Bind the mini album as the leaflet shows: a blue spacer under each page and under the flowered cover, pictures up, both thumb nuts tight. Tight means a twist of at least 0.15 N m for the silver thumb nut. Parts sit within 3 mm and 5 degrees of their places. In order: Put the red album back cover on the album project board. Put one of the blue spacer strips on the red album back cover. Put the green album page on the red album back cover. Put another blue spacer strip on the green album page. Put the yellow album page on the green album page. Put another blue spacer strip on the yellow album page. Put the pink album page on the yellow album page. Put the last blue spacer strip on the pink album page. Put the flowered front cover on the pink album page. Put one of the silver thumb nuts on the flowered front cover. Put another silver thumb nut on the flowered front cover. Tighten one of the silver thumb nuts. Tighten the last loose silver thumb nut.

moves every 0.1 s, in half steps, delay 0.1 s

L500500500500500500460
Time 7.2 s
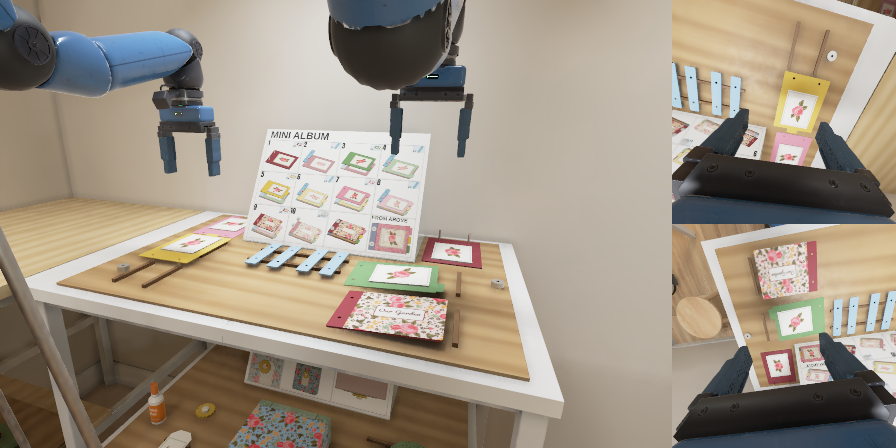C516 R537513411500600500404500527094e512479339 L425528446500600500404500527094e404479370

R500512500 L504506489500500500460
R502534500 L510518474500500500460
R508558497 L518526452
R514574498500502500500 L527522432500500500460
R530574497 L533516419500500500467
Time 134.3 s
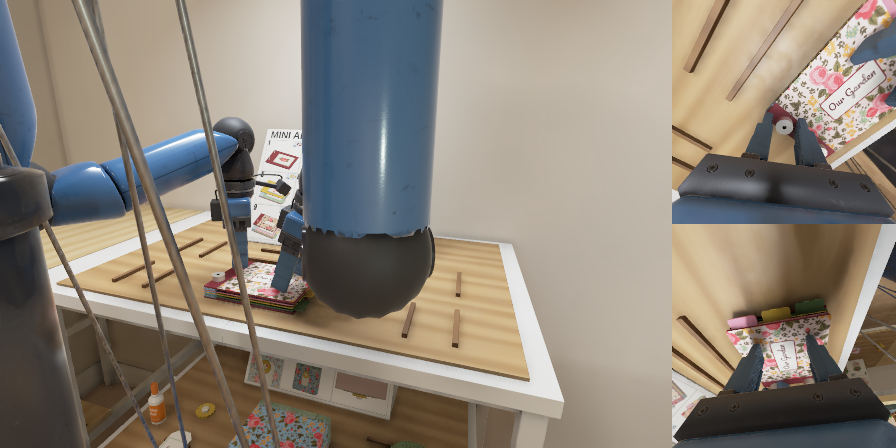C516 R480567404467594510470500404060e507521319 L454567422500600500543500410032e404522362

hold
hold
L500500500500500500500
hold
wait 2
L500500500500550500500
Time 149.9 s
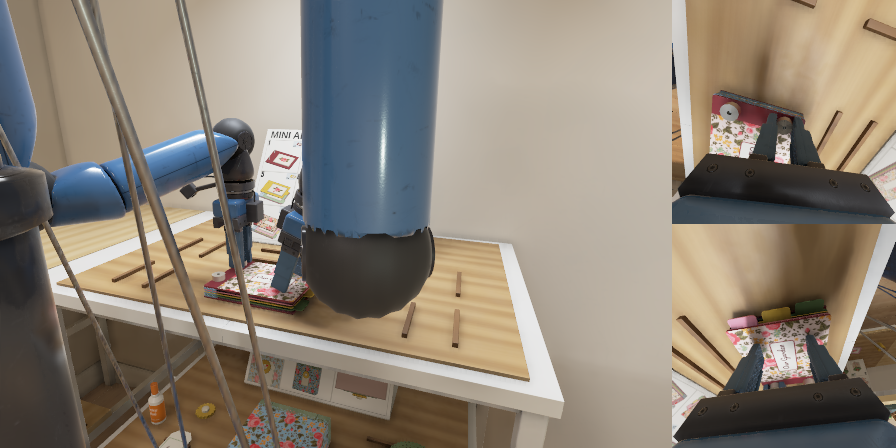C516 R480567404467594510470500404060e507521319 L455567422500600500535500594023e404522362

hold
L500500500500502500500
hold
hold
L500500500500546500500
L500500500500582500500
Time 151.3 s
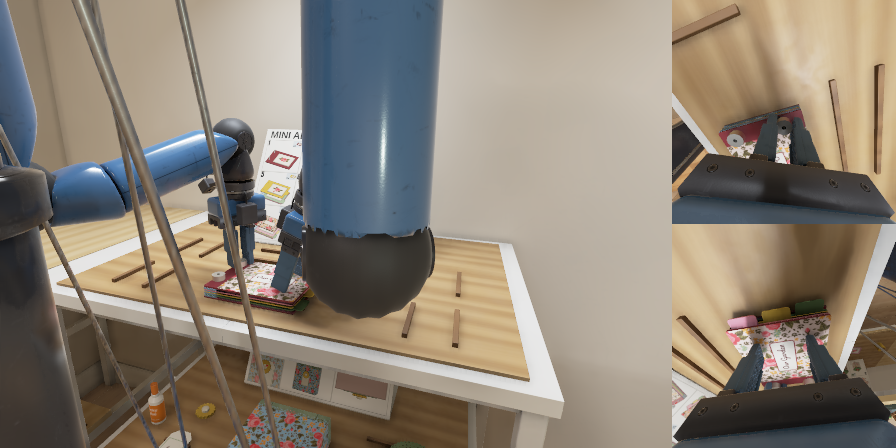C516 R480567404467594510470500404060e507521319 L455567422500600500572500569021e404522362

hold
hold
hold
hold
hold
R509482494499500496534 L493478503500500500540
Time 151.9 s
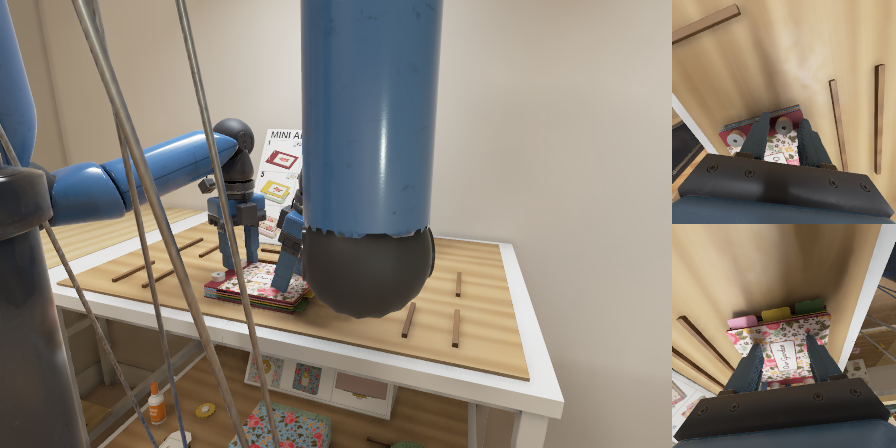C516 R480567404467594510470500404060e507521319 L454567422500600500572500569040e404522362

R525462491498500492500 L477460508500500500540
R556466483495500483500 L446466517500500500540
R588484473490500471500 L417484524500500502540
R601496466490500467500 L406496528500500502540
R599500466490502469500 L408500530500500500536
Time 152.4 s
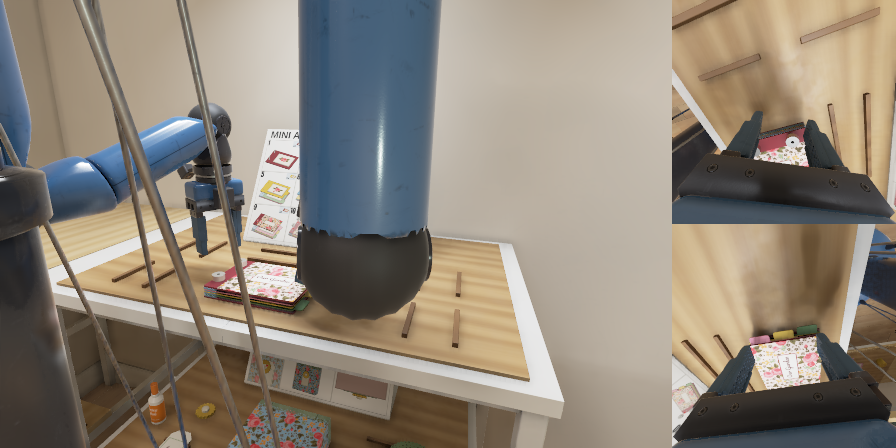C516 R497561398485599505471501404094e506521318 L438561427500600500572500569073e402522359

R583500474491502473500 L425500525
R562500482494500479500 L446500517
R533500490496500489500 L471500508
R511500496
hold
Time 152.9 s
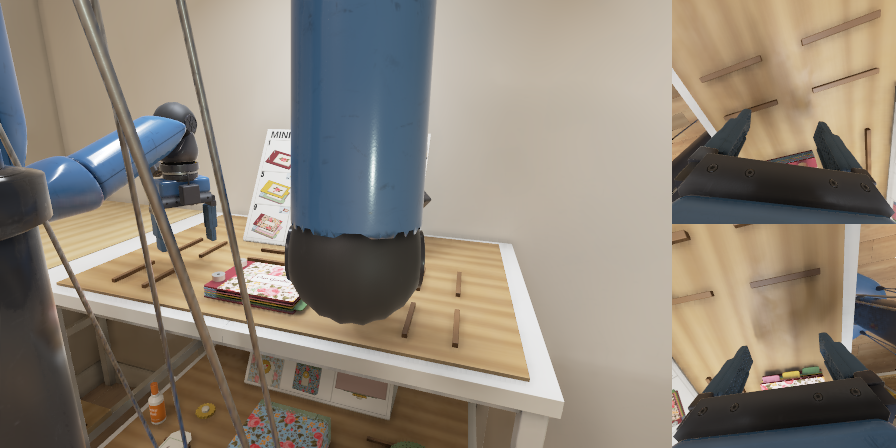C516 R511561394500600500470500405094e505521316 L426561431501600500572500569094e402522357

hold
hold
hold
hold
hold
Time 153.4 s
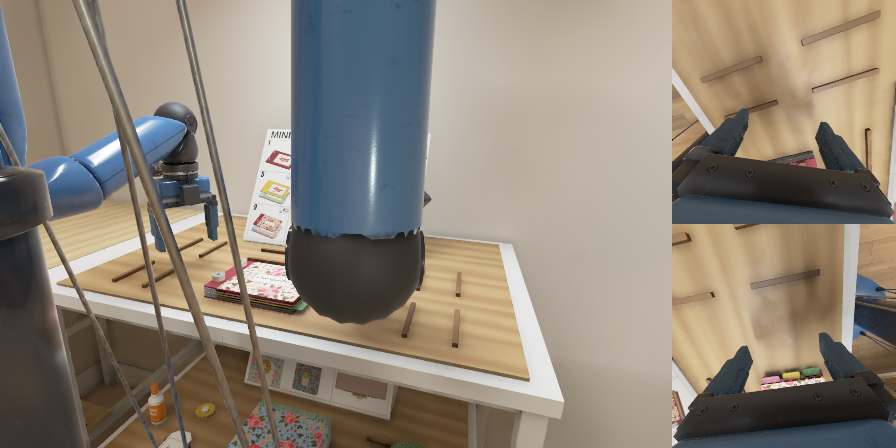C516 R511561394500600500470500405094e505521317 L426561431500600500572500569094e402522357

hold
hold
hold
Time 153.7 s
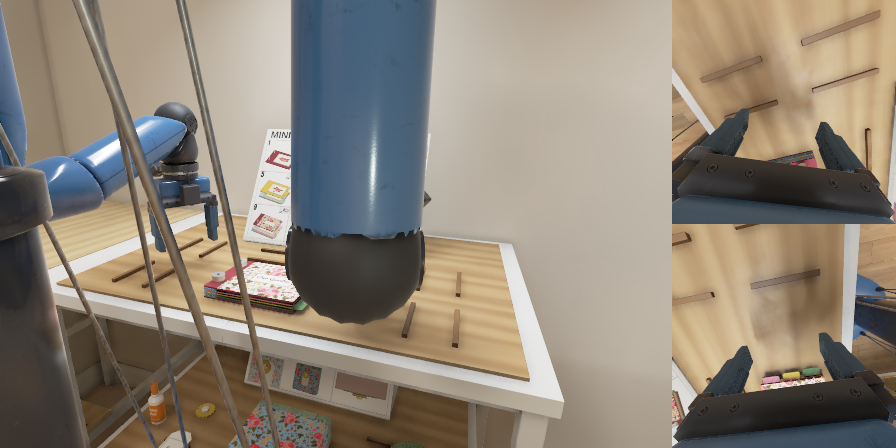C516 R511561394500600500470500405094e505521317 L426561431500600500572500569094e402522357

hold
hold
hold
L500500500
done
